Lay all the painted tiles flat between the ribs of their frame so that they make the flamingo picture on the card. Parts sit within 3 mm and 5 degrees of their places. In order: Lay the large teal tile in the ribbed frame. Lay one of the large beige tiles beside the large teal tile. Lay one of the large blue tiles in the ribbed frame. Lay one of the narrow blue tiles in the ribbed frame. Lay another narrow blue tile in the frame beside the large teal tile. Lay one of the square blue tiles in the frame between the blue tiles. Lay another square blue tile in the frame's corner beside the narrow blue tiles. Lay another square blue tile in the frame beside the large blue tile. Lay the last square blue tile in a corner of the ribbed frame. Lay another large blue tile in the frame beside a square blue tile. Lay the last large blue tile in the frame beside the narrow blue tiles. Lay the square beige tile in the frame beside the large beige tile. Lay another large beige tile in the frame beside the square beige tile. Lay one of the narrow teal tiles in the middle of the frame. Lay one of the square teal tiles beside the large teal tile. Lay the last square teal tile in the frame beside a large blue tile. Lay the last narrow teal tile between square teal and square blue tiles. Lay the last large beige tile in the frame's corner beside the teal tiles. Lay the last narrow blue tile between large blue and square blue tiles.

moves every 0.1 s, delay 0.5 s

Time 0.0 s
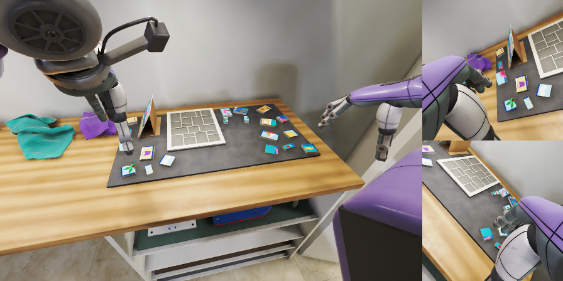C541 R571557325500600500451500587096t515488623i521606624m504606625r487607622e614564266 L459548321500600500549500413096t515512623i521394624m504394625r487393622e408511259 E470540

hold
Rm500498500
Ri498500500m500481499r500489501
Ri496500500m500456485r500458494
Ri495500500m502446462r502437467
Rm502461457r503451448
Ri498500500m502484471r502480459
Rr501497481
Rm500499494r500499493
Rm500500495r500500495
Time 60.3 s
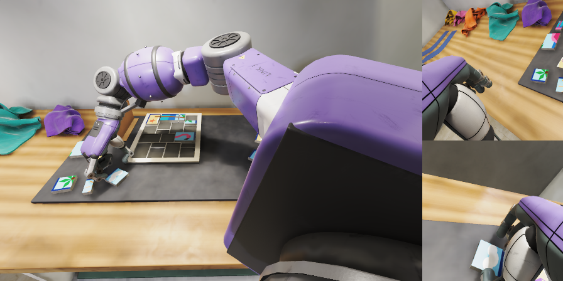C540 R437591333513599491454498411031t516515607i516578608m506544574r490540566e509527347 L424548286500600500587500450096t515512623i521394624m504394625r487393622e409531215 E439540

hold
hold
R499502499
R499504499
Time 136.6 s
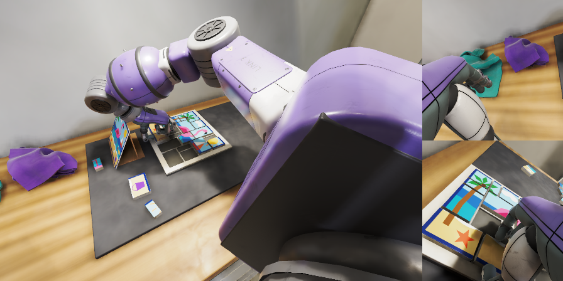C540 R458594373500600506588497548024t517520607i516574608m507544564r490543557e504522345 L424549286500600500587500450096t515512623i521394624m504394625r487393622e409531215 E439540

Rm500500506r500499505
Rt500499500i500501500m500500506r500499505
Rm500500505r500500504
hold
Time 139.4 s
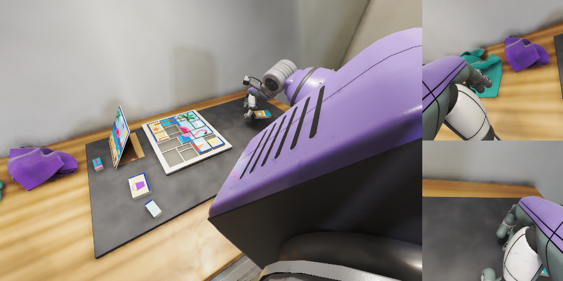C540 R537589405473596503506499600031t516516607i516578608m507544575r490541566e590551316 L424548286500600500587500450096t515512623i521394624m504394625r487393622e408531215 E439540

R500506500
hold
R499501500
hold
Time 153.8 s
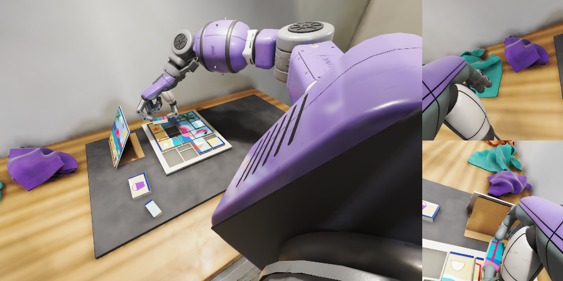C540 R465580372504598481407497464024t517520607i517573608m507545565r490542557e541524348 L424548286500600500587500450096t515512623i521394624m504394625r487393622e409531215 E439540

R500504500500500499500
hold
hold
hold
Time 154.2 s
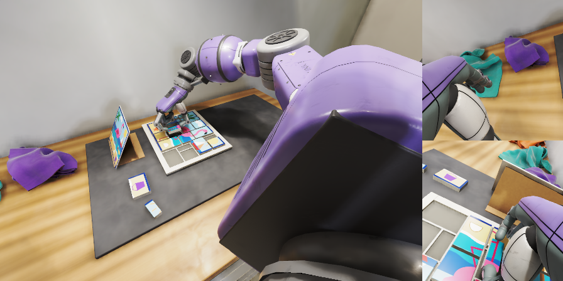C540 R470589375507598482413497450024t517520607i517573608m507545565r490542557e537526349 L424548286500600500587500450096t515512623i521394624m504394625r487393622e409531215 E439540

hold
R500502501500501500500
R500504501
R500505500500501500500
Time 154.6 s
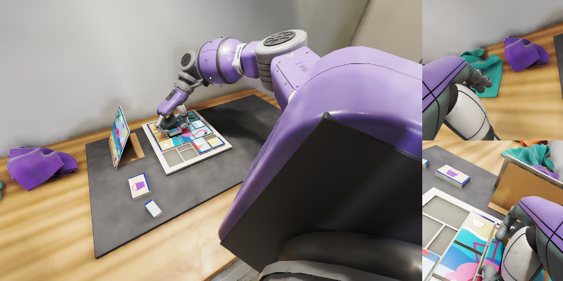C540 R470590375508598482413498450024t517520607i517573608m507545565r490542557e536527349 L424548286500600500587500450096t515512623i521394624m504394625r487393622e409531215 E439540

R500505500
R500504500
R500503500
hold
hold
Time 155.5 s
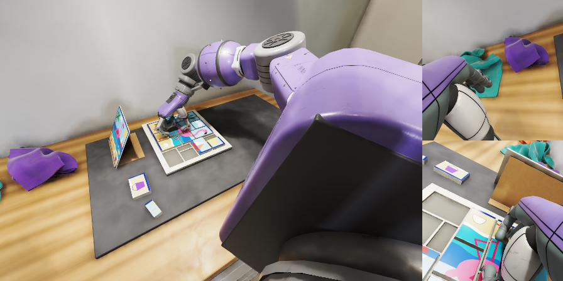C540 R470593375507598482413498451024t517520607i517573608m507545565r490542557e536527349 L424548286500600500587500450096t515512623i521394624m504394625r487393622e409531215 E439540

Rt500501500i500499500
Rt500499500i500501500
Rt499498500i500502500
Rt499497500i500503500
Rt499496501i499504500m500499504r500499504
Rt500497500m500499506r500499505
Rm500499507r500499506
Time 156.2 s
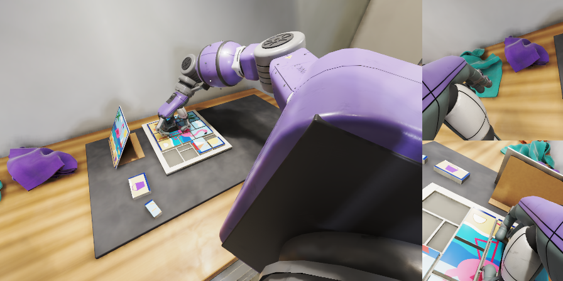C540 R470593375507598482413498451024t516520607i517574608m507545565r490542557e536528349 L424548286500600500587500450096t515512623i521394624m504394625r487393622e409531215 E439540

hold
Rr500500503
Rm500500501
hold
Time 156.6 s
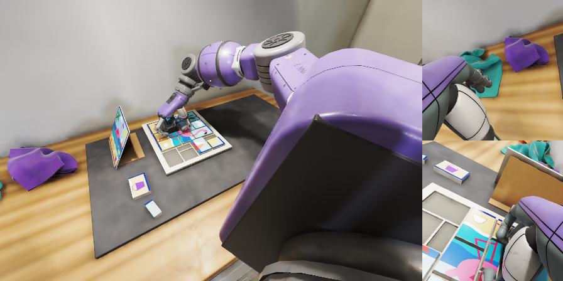C540 R470593375507598482413498451030t515516607i516577608m507544567r490541560e536528349 L424548286500600500587500450096t515512623i521394624m504394625r487393622e409531215 E439540

R500499500
R500498500
R501496500500501500500
R503494500500502500500m500500501r500500501
R511493499500507500500
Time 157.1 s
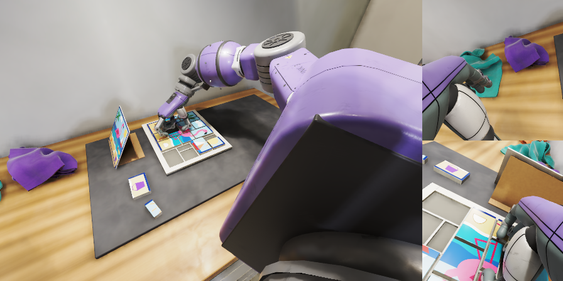C540 R470593375507598482413498451031t516515607i516578608m507543573r490540565e536528349 L424548286500600500587500450096t515512623i521394624m504394625r487393622e409531215 E439540

R522494498499514500500
R535496497499522500500
R547498496498529500500
R553499494497534500500e576528467
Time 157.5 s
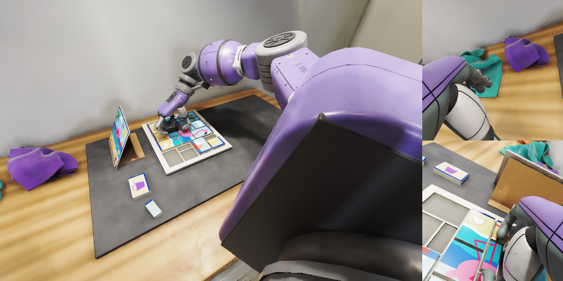C540 R471592375507598482412498452031t516515607i516578608m507543573r490540565e536527349 L424548286500600500587500450096t515512623i521394624m504394625r487393622e409531215 E439540

R556500494497536500500e571528457
R559500495498537500500
R559500495498537501500
R559500494497537501500
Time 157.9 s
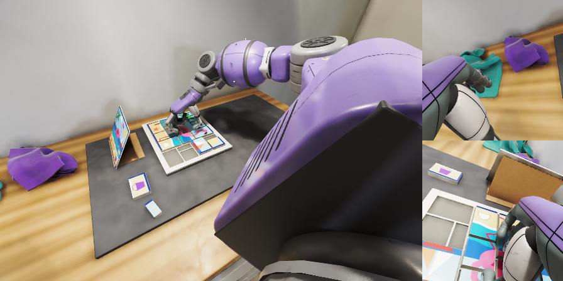C540 R482590374503598480403498476031t516515607i516578608m507543574r490540566e553528346 L424549286500600500587500450096t515512623i521394624m504394625r487393622e409531215 E439540

R559500494497537501500e539503443
R559501494497538501500e534496441
R558501494498537502500e527495441
R558501494498537502500e521493443
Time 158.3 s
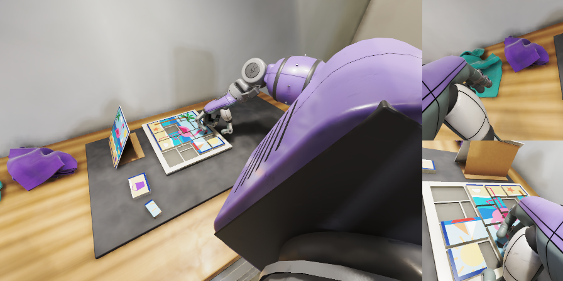C540 R506589372490597479404497529031t516515607i516578608m507543574r490540566e583539328 L424548286500600500587500450096t515512623i521394624m504394625r487393622e409531215 E439540

R556501494498536502500e514494449
R551501495499532502500e507507454 Le500501500
R541503496499526501500e503513464
R527505497499518501500
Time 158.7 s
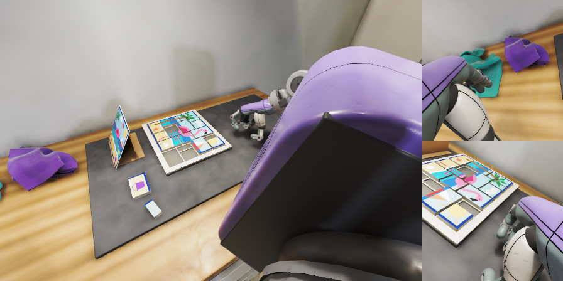C540 R534589369476596486440496580031t516515607i516578608m507543574r490540566e603542296 L424548286500600500587500450096t515512623i521394624m504394625r487393622e409531215 E439540

R515507499500511500500
R506508499500505500500
R502508500
R501506500
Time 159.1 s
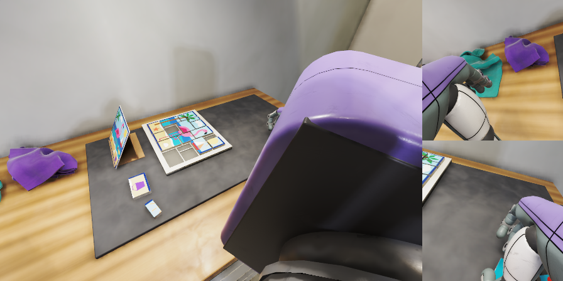C540 R555590367469595498483497598031t516515607i516578608m507543574r490540566e607543277 L424548286500600500587500450096t515512623i521394624m504394625r487393622e409531215 E439540

R500504500
hold
hold
hold
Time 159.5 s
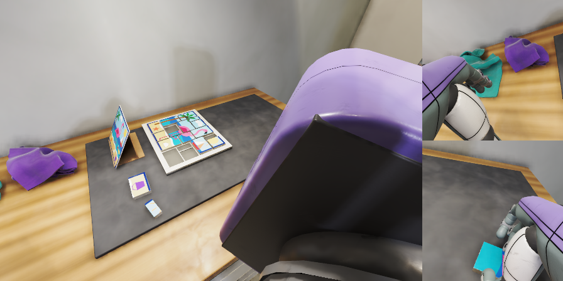C540 R559592366469595501494497600031t516515607i516578608m507543574r490540566e607545273 L424548286500600500587500450096t515512623i521394624m504394625r487393622e409531215 E439540

R500502500
R501504500
R501504500
R500504500
hold
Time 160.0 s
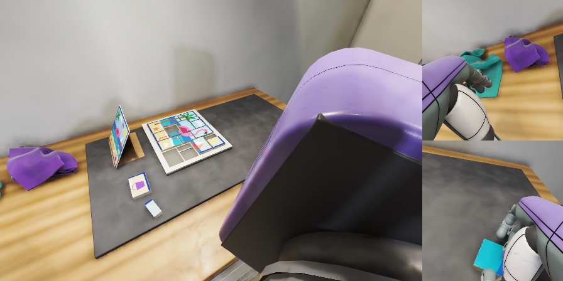C540 R560594366469595501493497600031t516515607i516578608m507543574r490540566e607545273 L424548286500600500587500450096t515512623i521394624m504394625r487393622e409531215 E439540

R500501500
hold
hold
Rt501506499i501495500
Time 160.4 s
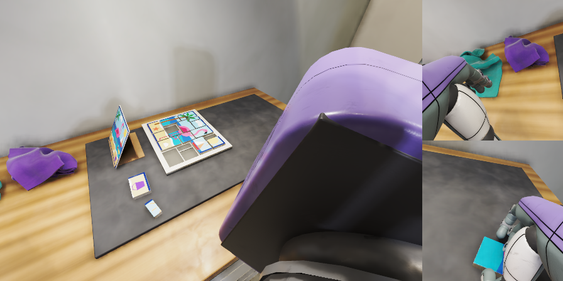C540 R560595366469595501493497600031t516515607i516578608m507543574r490540566e607546273 L424548286500600500587500450096t515512623i521394624m504394625r487393622e409531215 E439540

Rt501511499i501489500
Rt500502499i500498499m500500499
Rt500503499i500497498m500500497r500500497
R500501500
Rm500500497r500500497
R500498500m500500497r500500497
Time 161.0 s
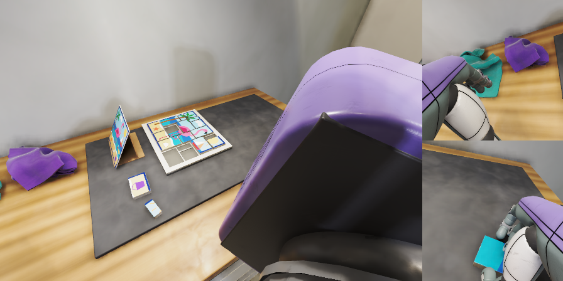C540 R560595366469595501493497600026t516519607i516575608m507543574r490540566e607546273 L424548286500600500587500450096t515512623i521394624m504394625r487393622e409531215 E439540

R500495500m500500497r500500497
R498491501t500504499i500496499m500500497r500500497
R495486501500499500500m500500497r500500497
R487484502500498500500
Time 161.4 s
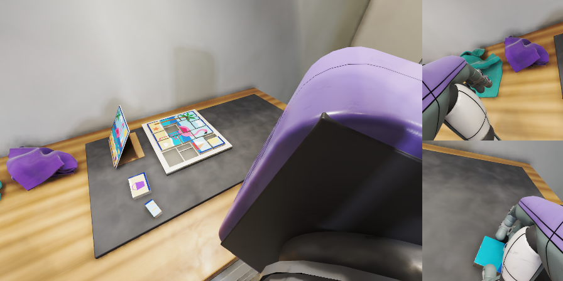C540 R560596366469595501493497600024t516520606i516574607m507543572r490540563e607546273 L424548286500600500587500450096t515512623i521394624m504394625r487393622e409531215 E439540

R476486504500496500500m500501498r500501499
R463490507500495500500
R450495509499493500500
R441498510500492501500m500500499r499501499
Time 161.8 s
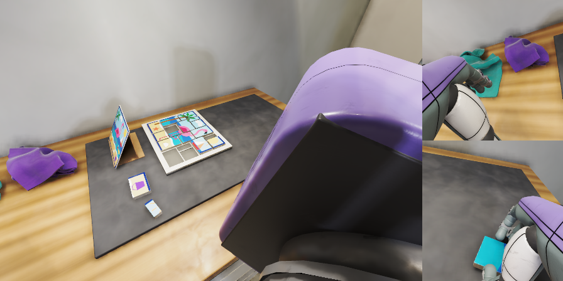C540 R559593367469595501493497600024t516520606i516574607m507543568r490541560e607545273 L424548286500600500587500450096t515512623i521394624m504394625r487393622e409531215 E439540

R439500510500492501500
R439499510500491501500
R439499510500491500500e478495552
R438500511500492500500
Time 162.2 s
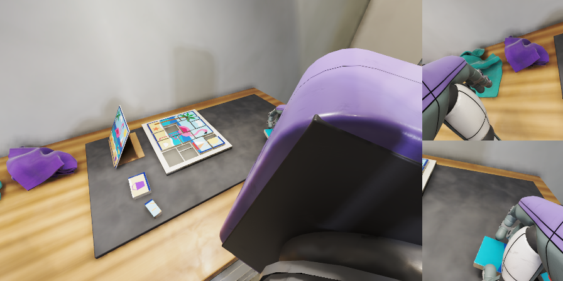C540 R543587369469595498485497599024t516520606i516574607m507544565r490541558e606544285 L424548286500600500587500450096t515512623i521394624m504394625r487393622e409531215 E439540

R438500511500492501500
R437500511500491501500
R438500511500491501500
R440500510500492501500
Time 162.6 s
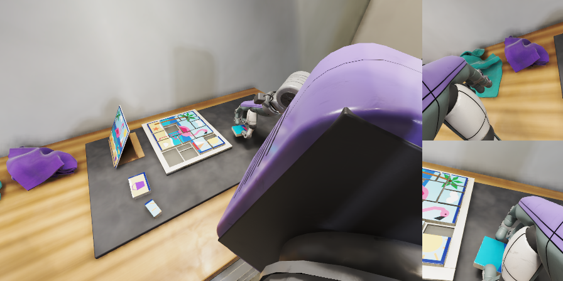C540 R517587374469595494473497596024t516520606i516574607m507544564r489542557e598544307 L424548286500600500587500450096t515512623i521394624m504394625r487393622e409531215 E439540

R441499510501492501500
R449500509501493501500
R462501507500495501500
R476502504500497501500
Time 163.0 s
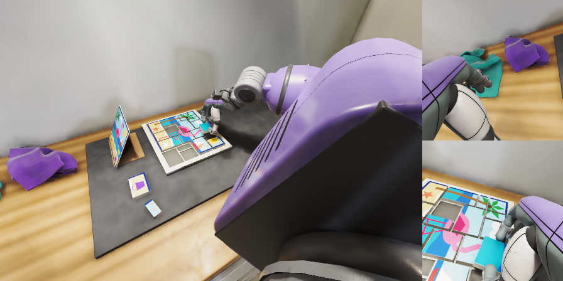C540 R494588378469595489462498592024t516520606i516574607m507544564r489542557e587542323 L424548286500600500587500450096t515512623i521394624m504394625r487393622e409531215 E439540

R488503502
R496504501500499500500
R500504501
R500503500
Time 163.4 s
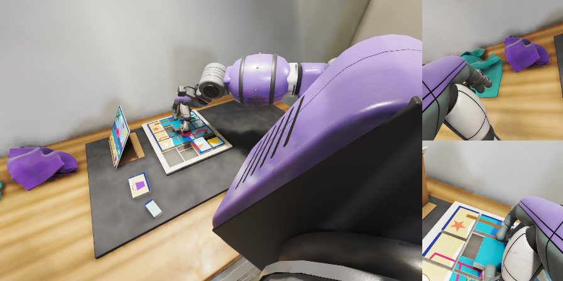C540 R469588382470594486451498587024t516520606i516574607m507544564r489542557e565533341 L424548286500600500587500450096t515512623i521394624m504394625r487393622e409531215 E439540

R500502500
hold
hold
hold
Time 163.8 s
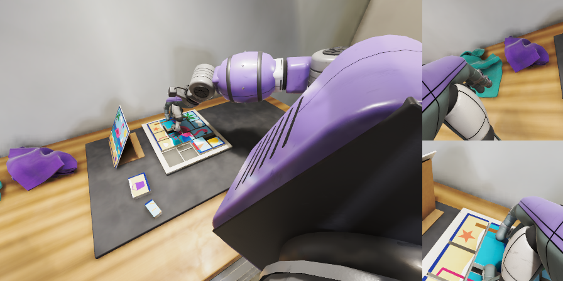C540 R465589383470594485450497586024t516520606i516574607m507544564r489542557e562531343 L424548286500600500587500450096t515512623i521394624m504394625r487393622e409531215 E439540

hold
R500502500
R499504500500501500500
R499505500
R500505500
R500504500
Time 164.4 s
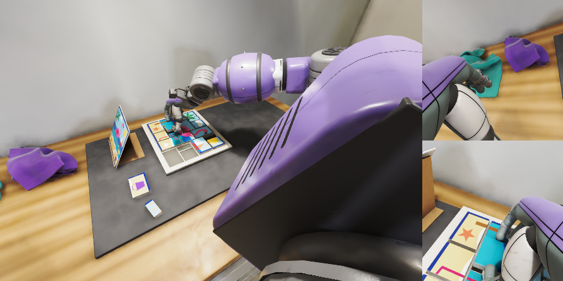C540 R465590383470594485449497586024t516520606i516574607m507544564r489542557e562531343 L424548286500600500587500450096t515512623i521394624m504394625r487393622e409531215 E439540

R500503500
hold
hold
hold
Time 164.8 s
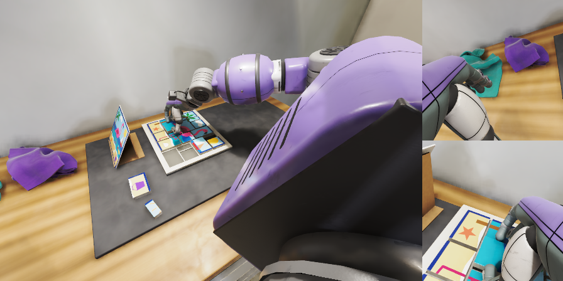C540 R465592383470594486450497587024t516520606i516574607m507544564r489542557e561531343 L424548286500600500587500450096t515512623i521394624m504394625r487393622e409531215 E439540

hold
hold
hold
hold
R500500501
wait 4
Rt500502500i500498500
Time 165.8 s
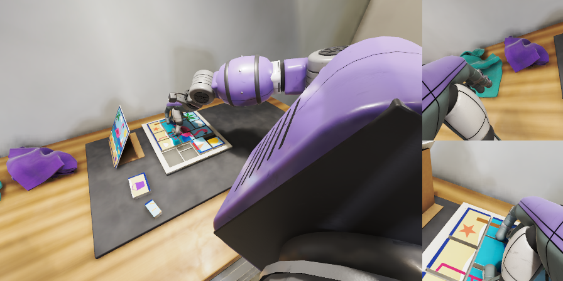C540 R465593383470594486450497587024t516520606i516574607m507544564r489542557e561531343 L424548286500600500587500450096t515512623i521394624m504394625r487393622e409531215 E439540

Rt500501500i500499500
Rt500499500i500501500
Rt499498500i500502500
Rt499496500i499504500m500500501r500500501
Rt500496501m500499505r500499504
Rm500499507r500499505
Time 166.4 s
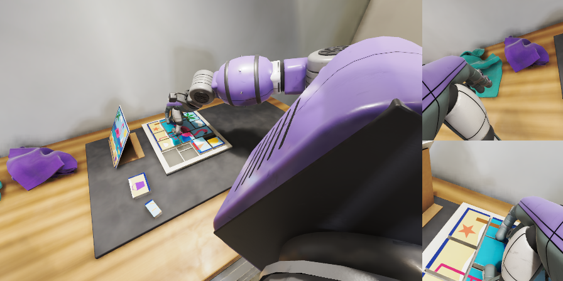C540 R465593383470594486450497587024t516520607i516574608m507544564r489542557e561531343 L424548286500600500587500450096t515512623i521394624m504394625r487393622e409531215 E439540

Ri500501500m500500506r500499505
Rm500500504r501499504
Rt499500500
hold
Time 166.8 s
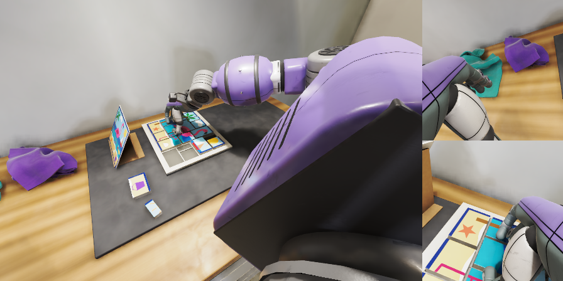C540 R465593383470594486450497587028t515517607i516577608m507544565r489542558e561531343 L424548286500600500587500450096t515512623i521394624m504394625r487393622e409531215 E439540

R500498500
R502496500
R504494500501502500500t501500500
R512493499501505500500m500500501r500500501
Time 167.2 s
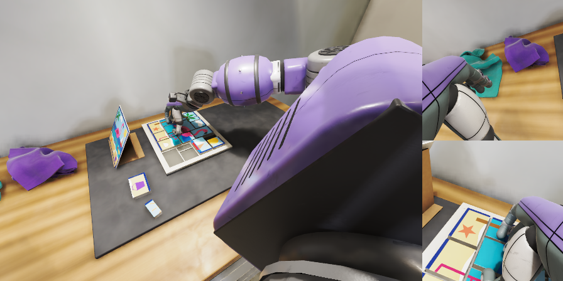C540 R465593383470594486450497587030t516516607i516578608m507543573r490540564e561531343 L424548286500600500587500450096t515512623i521394624m504394625r487393622e409531215 E439540

R524493499500509499500
R539496499500514499500e531510484
R551498498501519498500
R559500498501522497500
R563500499500524497500
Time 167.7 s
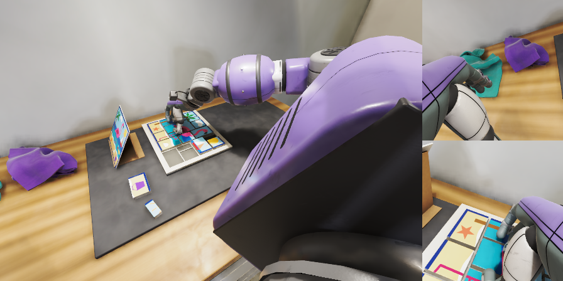C540 R466591383470594487452497588030t516516607i516578608m507543573r490540565e564532342 L424548286500600500587500450096t515512623i521394624m504394625r487393622e409531215 E439540

R564500499500524497500e534514467
R564501499500524497500e530511467
R564501498500525497500e525509468
R563501498499525497500e522508469
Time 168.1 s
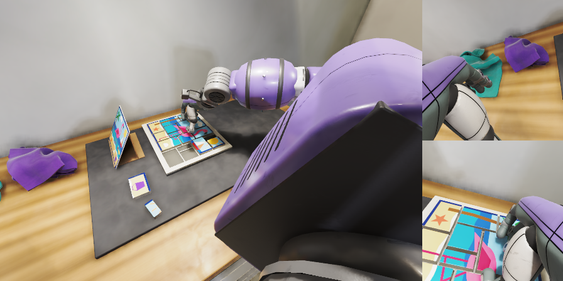C540 R481589383469595493470497595030t516516607i516578608m507543574r490540566e574536336 L424548286500600500587500450096t515512623i521394624m504394625r487393622e409531215 E439540

R563501499499524497500e519506470
R564501499498524497500e517504471
R564500499498524497500e514503473
R564500499498524497500e512502475
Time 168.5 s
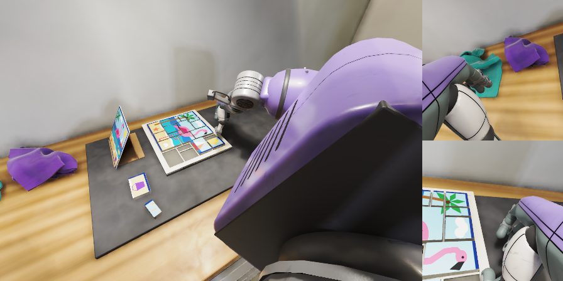C540 R512589382473596506509497600030t516516607i516578608m507543574r490540566e592543318 L424548286500600500587500450096t515512623i521394624m504394625r487393622e409531215 E439540

R562501500499524497500e509502479
R563501500498524497500e507502482
R562501500498524498500e506499485
R560501499498523498500e504499489
